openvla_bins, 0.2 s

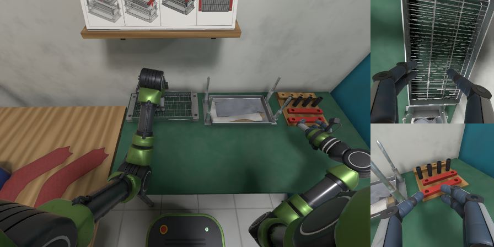R 528 -1 695, 31 -46 83, 94 28 -19, 33, tips 0 -25 145, 12 24 146, -12 24 146. L -114 -102 799, 0 49 87, -1 -87 49, 58, tips 0 38 146, 12 -37 147, -12 -37 147. Base. Head 0 55. Camera 1474, 0 -57 -82

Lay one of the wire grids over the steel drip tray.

128 128 128 128 128 128 67 128 128 128 128 128 128 128 128 128 128 133 125 135 128 129 76 128 122 128 128 134 128 128 134 128 128 128 128 128 128
